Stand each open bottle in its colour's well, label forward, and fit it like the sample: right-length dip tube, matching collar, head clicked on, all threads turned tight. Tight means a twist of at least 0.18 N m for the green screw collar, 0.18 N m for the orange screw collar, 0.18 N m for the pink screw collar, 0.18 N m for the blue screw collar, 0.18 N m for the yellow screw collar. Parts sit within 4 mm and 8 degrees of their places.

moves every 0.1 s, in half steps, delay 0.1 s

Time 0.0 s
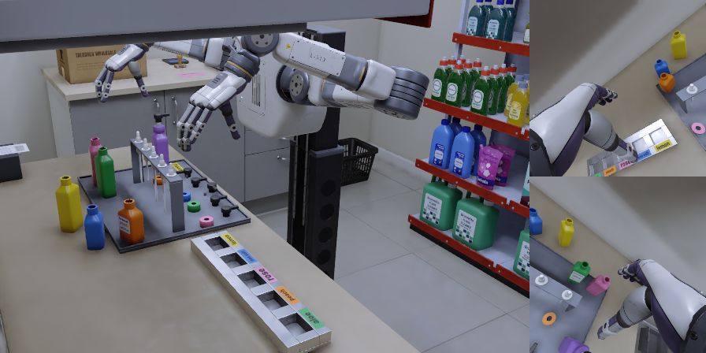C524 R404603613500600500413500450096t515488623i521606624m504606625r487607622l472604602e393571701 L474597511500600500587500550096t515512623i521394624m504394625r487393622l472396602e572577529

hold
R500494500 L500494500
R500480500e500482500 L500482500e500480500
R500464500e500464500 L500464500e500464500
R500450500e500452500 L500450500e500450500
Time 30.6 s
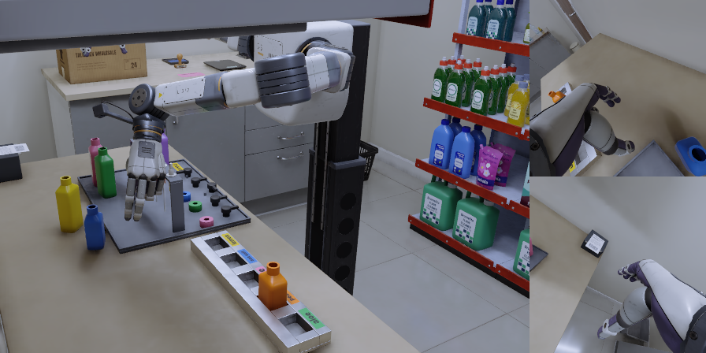C524 R374586682500600500410500456096t515488623i521606624m504606625r487607622l472604602e444571751 L428633508484599496478500597075t515498624i524408625m506408625r490460566l479461559e504565504

L403502556504510480500e393500566
L407506554504510480500e401504572
L423510546504510483500e416510568
L444514533502508487500
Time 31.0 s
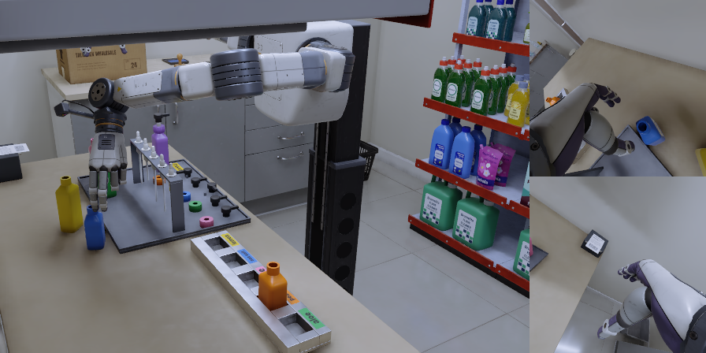C524 R374586682500600500410500456096t515488623i521606624m504606625r487607622l472604602e444571751 L408635520499600500485500599075t515498624i524408625m506408625r490460566l479461559e483566518

L472510514500504494500
L493504504
hold
hold
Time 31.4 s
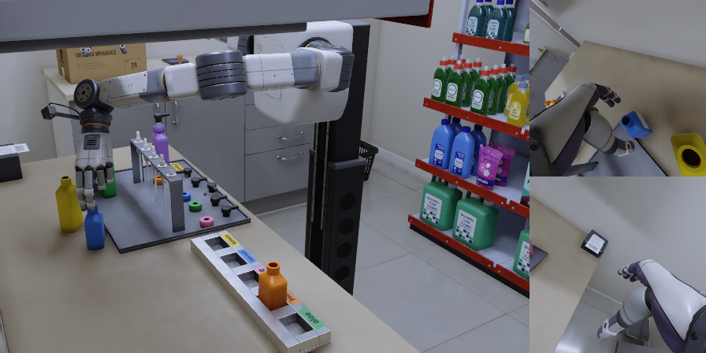C524 R374585682500600500410500456096t515488623i521606624m504606625r487607622l472604602e444571751 L406636522500600500486500599075t515498624i524408625m506408625r490460566l479461559e479568522

L497516497500494500500t500494500i500505500m500505500
L496532495500490500500
L497548497500492500500t500494500i500505500m500505500
L500552497t500495500i500505500m500505500
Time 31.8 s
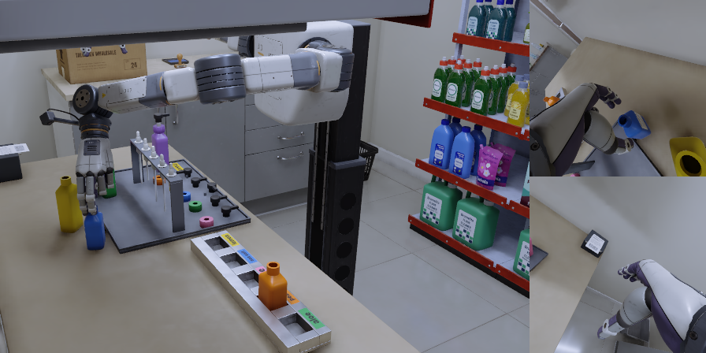C524 R374586682500600500410500456096t515488623i521606624m504606625r487607622l472604602e444571751 L405643521500600500482500598063t515492624i524414625m506414625r490460566l479461559e478571523

L502550499t500495500i500505500m500505500
L502542499t500495500i500505500m500505500
L500526500t500496500i500505500m500505500
Lt500496500i500505500m500505500
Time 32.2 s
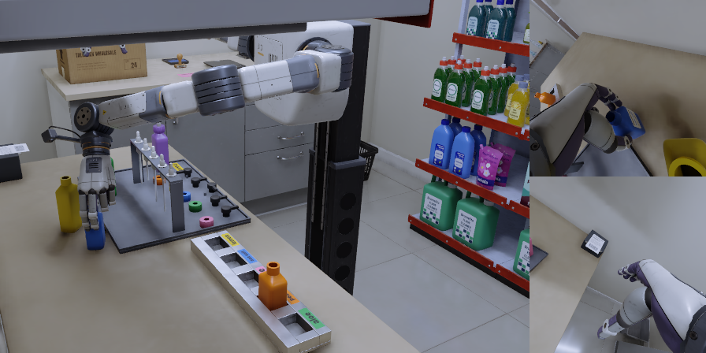C524 R374585682500600500410500456096t515488623i521606624m504606625r487607622l472604602e444571751 L406650521500600500481500598051t515487624i524421625m506420625r490460566l479461559e477576524

Lt500496500i500505500m500505500
Lt500501500i500501500m500505500
Lt500492499i500503499m500503499
Lt501482498i499507499m500505499r500500497l500499498
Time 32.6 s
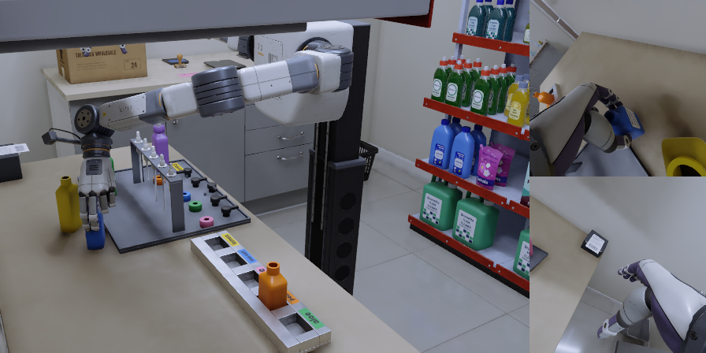C524 R374585682500600500410500456096t515488623i521606624m504606625r487607622l472604602e444571751 L406650521500600500482500598048t515486624i524423625m506423625r490460566l479461559e477577524

Lt502475496i499510499m500508498l501500497
Li499511499m500510498r500500497l501500497
Lt501477495i499514498m500513497r500500497l501500498
Lr500500497l500500498
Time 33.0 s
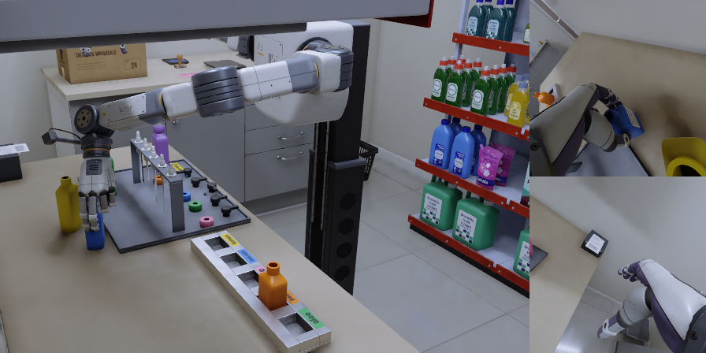C524 R374585682500600500410500456096t515488623i521606624m504606625r487607622l472604602e444571751 L406650521500600500482500598047t515484624i524423626m506423625r490460562l479461556e477577524

Lm500512497r500500497l500500498
L500496500
L500480500500504500500t502476495r500499497l500499498e502482496
L503464500500510500500e509472489
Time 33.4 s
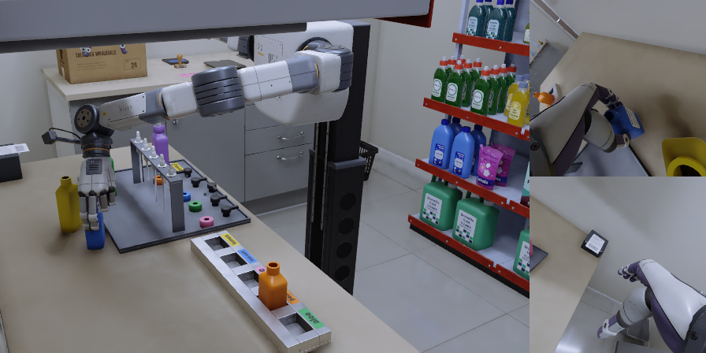C524 R374585682500600500410500456096t515488623i521606624m504606625r487607622l472604602e444571751 L406649521500600500482500598046t515484624i524423626m507423625r490460559l479461553e477575524

L520466493500526500500e535468464
L544478486500544500500r499499499l500499499e562468441
L558486479500558500500e587464427
L565490478500562500500
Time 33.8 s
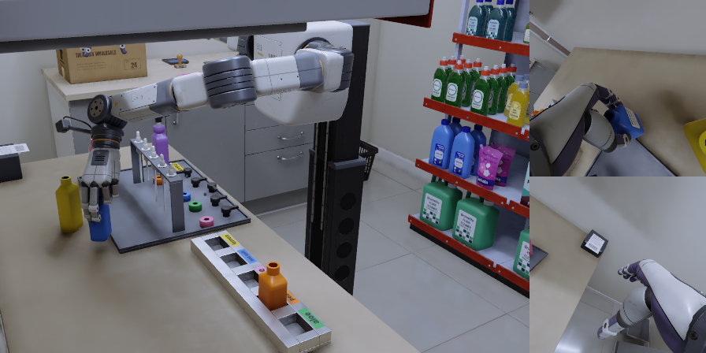C524 R374585682500600500410500456096t515488623i521606624m504606625r487607622l472604602e444571751 L414643518500600500516500599046t515484624i524423626m507423625r490458557l478459552e488568514

L568492478500564500500r500499499l500499499
L568492481501562502500
L568494481503562500500
L567494479502562499500e619490457
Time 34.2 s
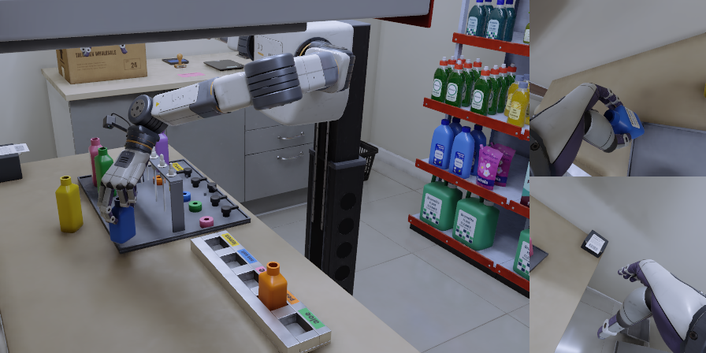C524 R374586682500600500410500456096t515488623i521606624m504606625r487607622l472604602e444571751 L427642514500600500552500585046t515484624i524423626m507423625r490458556l478458551e511566501

L565492478500562500500
L567492479500562500500
L568494478500562500500
L568492478502562499500
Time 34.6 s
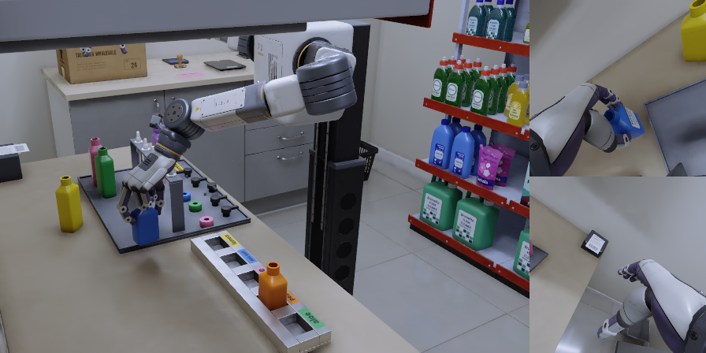C524 R374586682500600500410500456096t515488623i521606624m504606625r487607622l472604602e444571751 L440640510500600500584500554046t515484624i524423626m507423625r490458556l478458551e536566495

L565494478502562499500
L565494478500562500500
L565494478500560500500
L565494478500560500500
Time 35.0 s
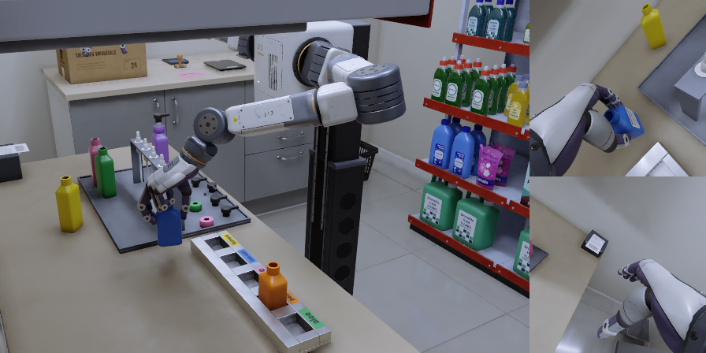C524 R374585682500600500410500456096t515488623i521606624m504606625r487607622l472604602e444571751 L456639505500600500600500509046t515484624i524423626m507423625r490458556l478458551e558570496

L564492476500562500500
L567494476499564498500
L567494479502564499500
L565492480502564499500
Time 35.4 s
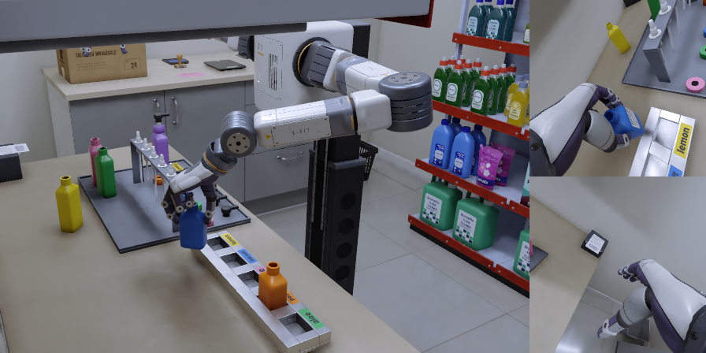C524 R374585682500600500410500456096t515488623i521606624m504606625r487607622l472604602e444571751 L468638501501600500596499471046t515484624i524423626m507423625r490458556l478458551e569574500

L565492480500564500500
L567494479499566498500t503476495m499512497r500499499
L562500480500564497500
L554506483500562497500
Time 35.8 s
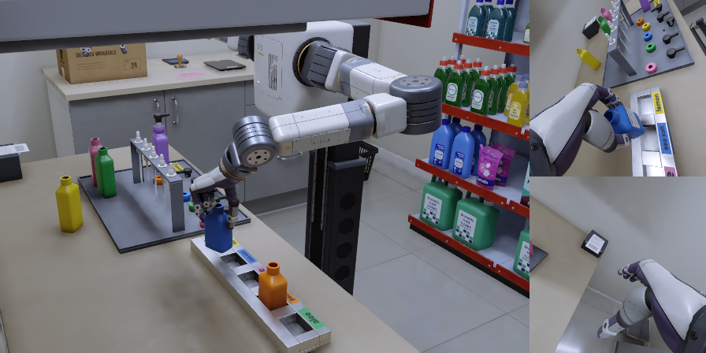C524 R374585682500600500410500456096t515488623i521606624m504606625r487607622l472604602e444571751 L481636496501600500574499432046t516485624i524423626m506423625r490457556l478458551e573575501

L535518488502552499500
L515526495500540500500
L503522500499524498500
L498510501
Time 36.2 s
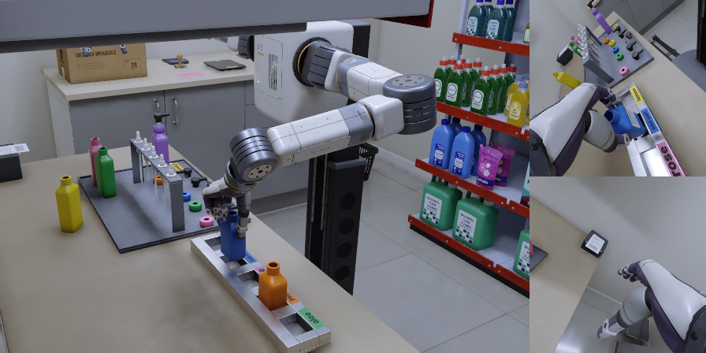C524 R374586682500600500410500456096t515488623i521606624m504606625r487607622l472604602e444571751 L486640495501600500551499414046t516485624i524423626m506423625r490457555l478458551e569574499

hold
hold
L503516500
L504532502502502499500
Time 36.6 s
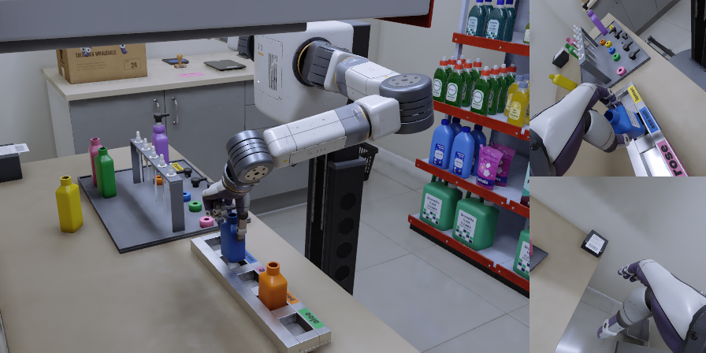C524 R374585682500600500410500456096t515488623i521606624m504606625r487607622l472604602e444571751 L486643495501600500551499414046t516485624i524423626m506423625r490457555l478458551e568574499

L503540500
L500534500
L500522500
hold
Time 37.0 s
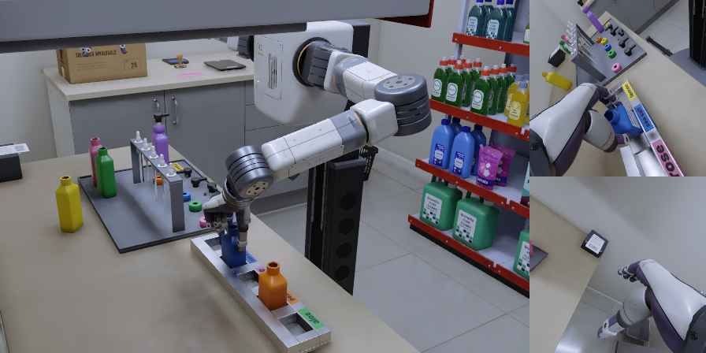C524 R374586682500600500410500456096t515488623i521606624m504606625r487607622l472604602e444571751 L486648495502600500550499413046t516485624i524423625m506423625r490457555l478458551e566575498

hold
hold
L500500500t500482497i499509499m500508498
L500498500t500494500i500503500m500503500
L500496500t500501500i500499500m500499500
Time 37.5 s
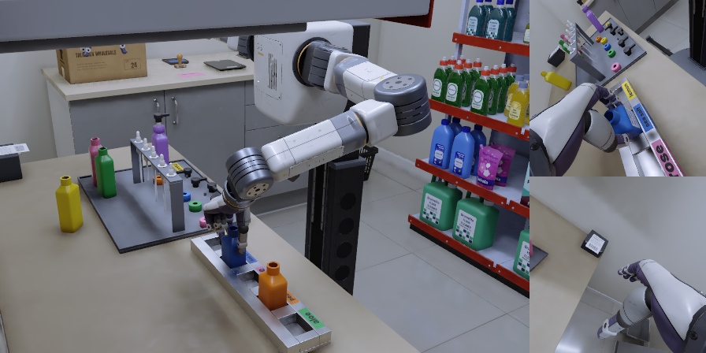C524 R374586682500600500410500456096t515488623i521606624m504606625r487607622l472604602e444571751 L486648495501600500550499413047t516485624i524423626m506423625r490457555l478458551e566575498

L500490500t500503500i500497500m500497500
L500470500t500504500i500495500m500495500
L498450501t500506500i500493500m500493500r500502504l501502502
L488436505498494501500t500504500i500495500m500495500r500501503l500501503
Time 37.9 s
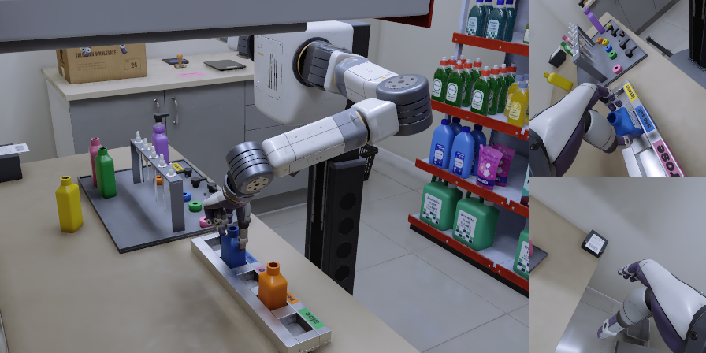C524 R374585682500600500410500456096t515488623i521606624m504606625r487607622l472604602e444571751 L486643495501600500550499413058t516490625i524417626m506417626r490458556l478459551e568575499

L474434512500488500500r500502506l501502506
L444448524500482500500t499500500r500501504
L418468537500478500500l500500502e455478488
L402484543500476500500r500500502l500500502e440474486
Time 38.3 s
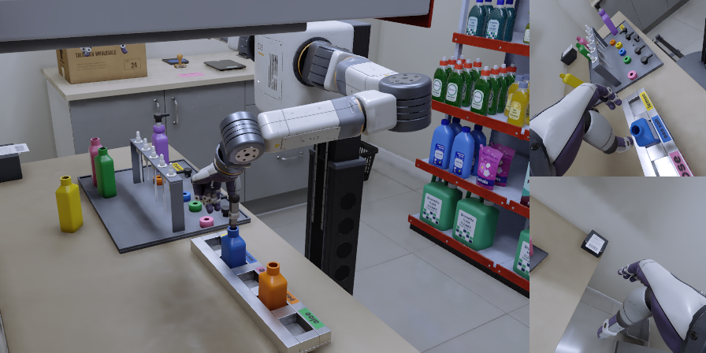C524 R374585682500600500410500456096t515488623i521606624m504606625r487607622l472604602e444571751 L476632500501600500560499420062t515492625i524415626m506415625r490459562l479461557e564572498

L398490544500476500500r500500502e433470487
L397492547500476500500r500500502l501501502
L397490547501476502500r500500502
L400494547500476503500r500500502l500500501
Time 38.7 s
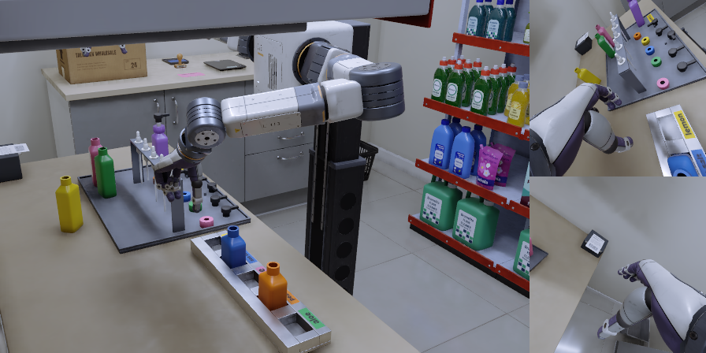C524 R374585682500600500410500456096t515488623i521606624m504606625r487607622l472604602e443572751 L452630510502600501574499432062t515492625i524415626m506415625r490460565l479461559e549567495

L401494544500476503500
L399492545498476501500
L401492544500476500500e411470511
L399494545501476502500e407468518
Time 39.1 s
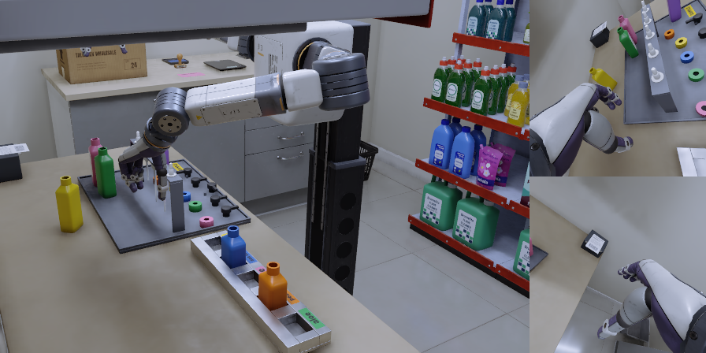C524 R374585682500600500410500456096t515488623i521606624m504606625r487607622l472604602e444571751 L434628518502600500583499444062t515492625i524415626m506415625r490460566l478461560e531562496

L401492544500476503500e409468523
L399492545498476501500e407472530
L401492544498478501500e405472537
L399494545498478501500
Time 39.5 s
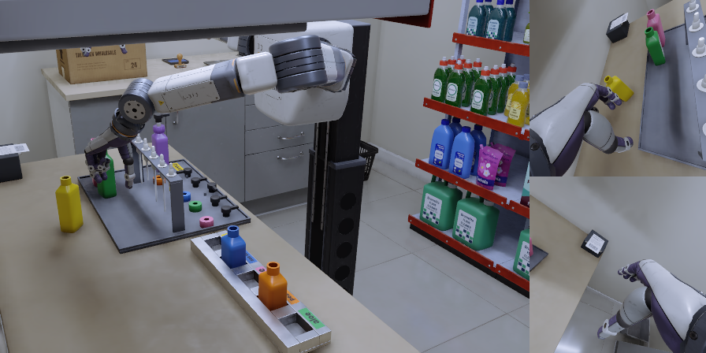C524 R374585682500600500410500456096t515488623i521606624m504606625r487607622l472604602e444571751 L411627529501600500592499460062t515492625i524415626m506415625r490460566l478461560e511556502

L399492545500476503500
L401494544501476502500
L406494542498476501500e413484562
L422500536498480501500e426488559
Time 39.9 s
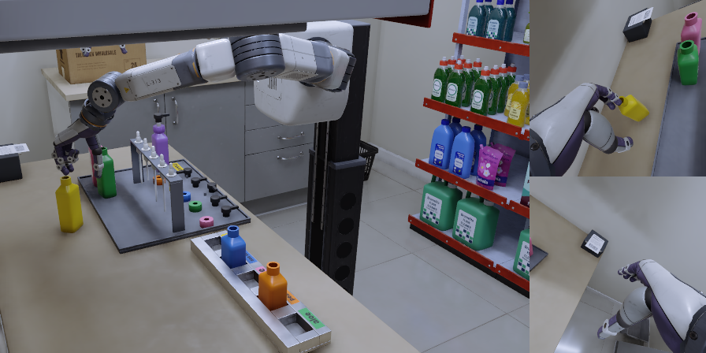C524 R374585682500600500410500456096t515488623i521606624m504606625r487607622l472604602e444571751 L393626537501600501597499475062t515492625i524415626m506415625r490460566l478461560e492553514

L443508526498484501500e449502542
L471510512
hold
hold
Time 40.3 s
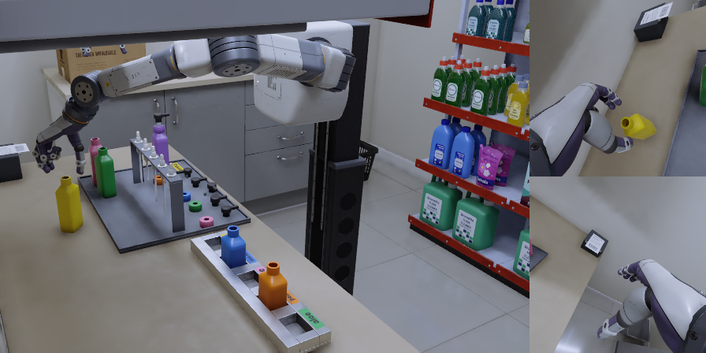C524 R374586682500600500410500456096t515488623i521606624m504606625r487607622l472604602e444571751 L385627540500600500598500481062t515492625i524415626m506415625r490460566l478461560e485553519

hold
L502516499500496500500t500495500i500504500m500505500e500508497
L502536499500492500500e499518496
L503550500i500504500m500505500e495526497
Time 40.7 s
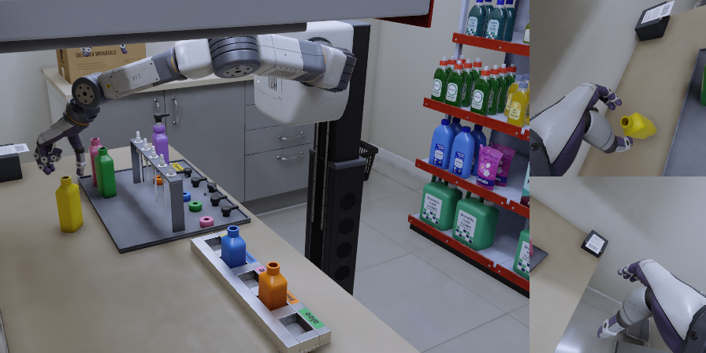C524 R374586682500600500410500456096t515488623i521606624m504606625r487607622l472604602e444571751 L386631540500600500599500485054t515488625i524418626m506419626r490460566l478461560e485555519

L500552500t500496500i500505500m500505500
L500548500t500496500i500505500m500505500
L500540500t500496500i500505500m500505500
L500522500t500496500i500506500m500505500
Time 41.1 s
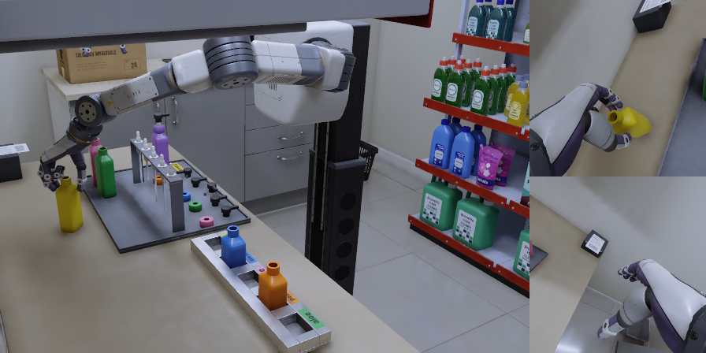C524 R374585682500600500410500456096t515488623i521606624m504606625r487607622l472604602e444571751 L386640540500600500599500485045t515484625i524423626m506425625r490460566l478461560e484560519

L500508500t500496500i500506500m500505500
L500500500t500496500i500506500m500505500
Lt500495500i500506500m500505500
Lt500500499i500507500m500503500
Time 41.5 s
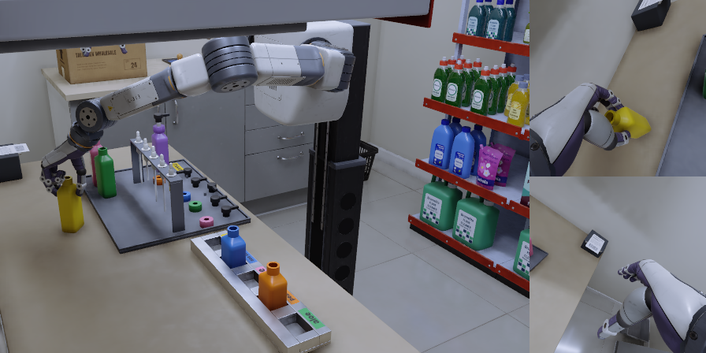C524 R374585682500600500410500456096t515488623i521606624m504606625r487607622l472604602e444571751 L386641540500600500599500485036t515481625i524430626m506430626r490460566l478461560e483561519

Lt500494499i500503499m500502499
Lt501484497i499506498m500506498r500500498l501500498
Lt502475494i499509497m500509496r500500497
Lt502476494i498511497m500510496l501500497
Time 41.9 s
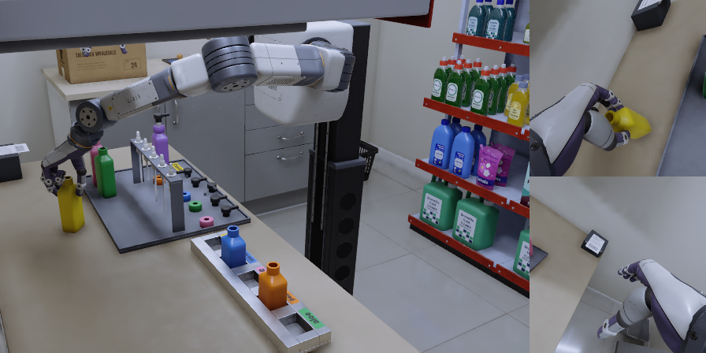C524 R374586682500600500410500456096t515488623i521606624m504606625r487607622l472604602e444571751 L386641540500600500599500485033t515479624i524431626m506431625r490460564l479461558e483561519

Lt502476494i498513497m500512496r500500497
Lr500500497l501500497
L500496500r500500497
L505482503m499511496r500500497l500500498
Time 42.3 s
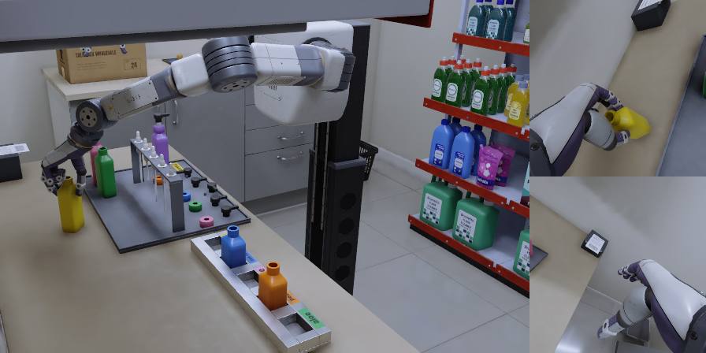C524 R374585682500600500410500456096t515488623i521606624m504606625r487607622l472604602e444571751 L386641540500600500599500485032t515479624i524432626m507431625r490460561l480461555e483561519

L515468505500502500500r500500497l500500498e521488484
L534464502500514500500e538498467
L549470492500530500500r499499498l500499498e551514455
L560480472500546500500e559534449
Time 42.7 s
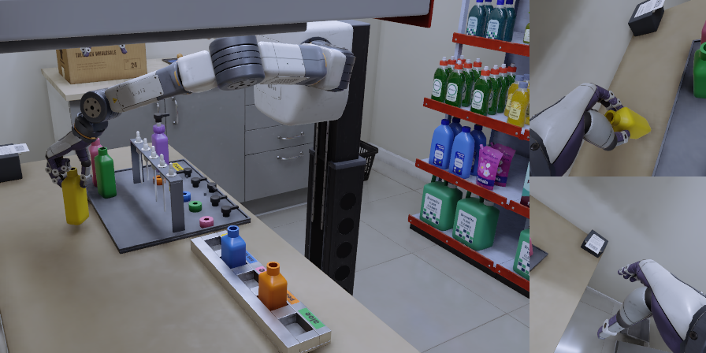C524 R374586682500600500410500456096t515488623i521606624m504606625r487607622l472604602e444571751 L393634540500600500596500471032t515479624i523432626m506431625r490459557l479460552e490560513

L566490454500558500500e566552448
L569494445502562499500r500499499l500499499e558550457
L572494443502564499500e553544467
L573492450502564499500e538534477
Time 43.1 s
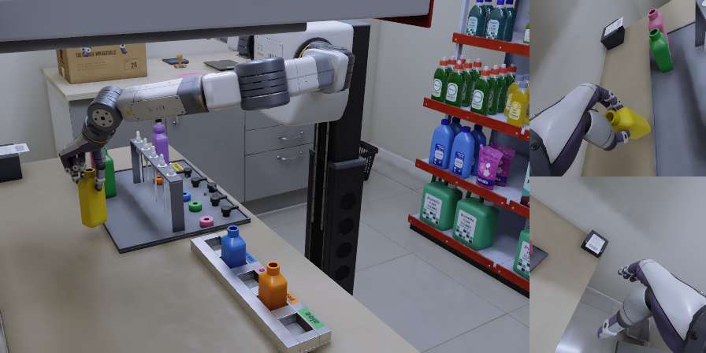C524 R374585682500600500410500456096t515488623i521606624m504606625r487607622l472604602e444571751 L406632530500600500578500438032t515479624i523432626m506431625r490458556l478459551e502569504

L574494454502564499500r500498499l500499500e531524484
L575494458502562499500
L581494462502562499500
L582494466500562497500
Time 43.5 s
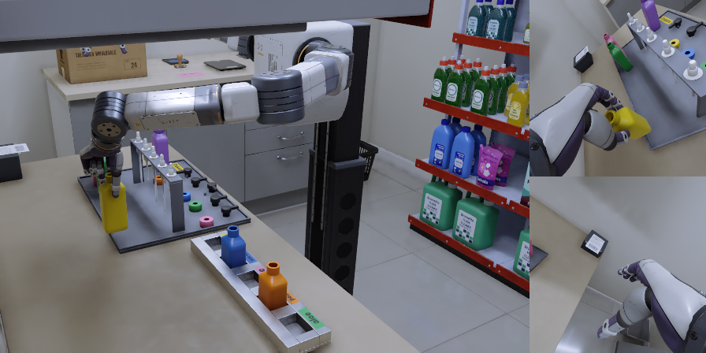C524 R374585682500600500410500456096t515488623i521606624m504606625r487607622l472604602e444571751 L421631522500600500544500410032t515479624i523432626m506431625r490457556l478458551e509574501

L584494469500562497500
L586492471500564497500e523496493
L586492473499564498500e525494492
L585492476499564498500e525494492
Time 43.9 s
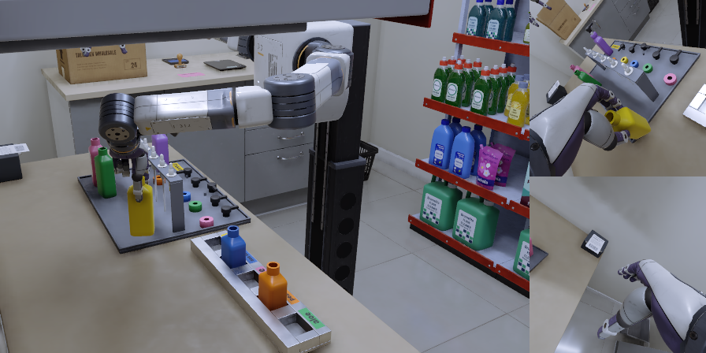C524 R374586682500600500410500456096t515488623i521606624m504606625r487607622l472604602e444571751 L441629515499600499495499400032t515479624i523432626m506431625r490457556l478458551e515574499

L588494482500562497500e527486492
L587494488500562497500e530480492
L588494492500562497500
L590494496499564498500
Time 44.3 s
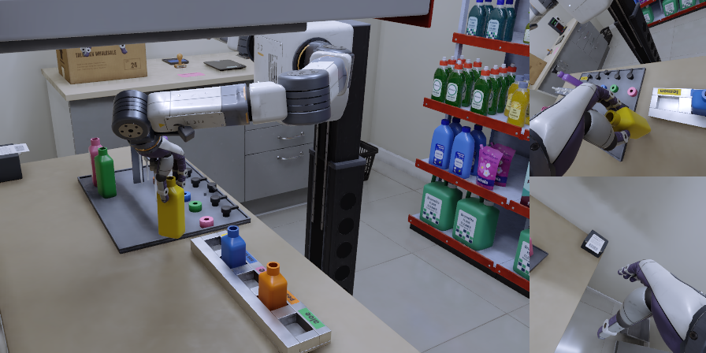C524 R374586682500600500410500456096t515488623i521606624m504606625r487607622l472604602e443572751 L459628512500600500453500412032t515479624i523432626m506431625r490457556l478458551e522571497

L589494499499562498500
L586500502499562498500
L575506501499560496500
L551518501499550496500e514498498
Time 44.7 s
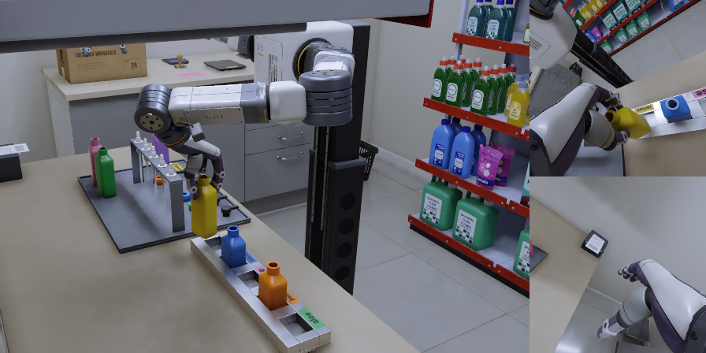C524 R374585682500600500410500456096t515488623i521606624m504606625r487607622l472604602e443572751 L474628512499600499423499436032t515479624i523432626m506431625r490457556l478458551e531571495

L523528502500536497500
L504522502500520500500
L500510500
hold
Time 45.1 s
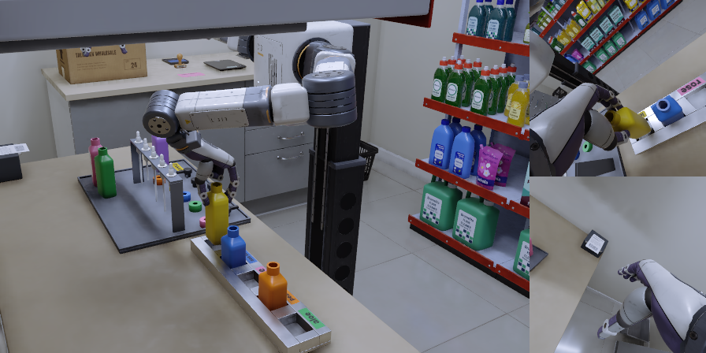C524 R374586682500600500410500456096t515488623i521606624m504606625r487607622l472604602e444572751 L477631513500600499413499450032t515479624i523432626m506431625r490457556l478458551e531572495

hold
L500514500499500498500
L499530498497500497500
L499540498
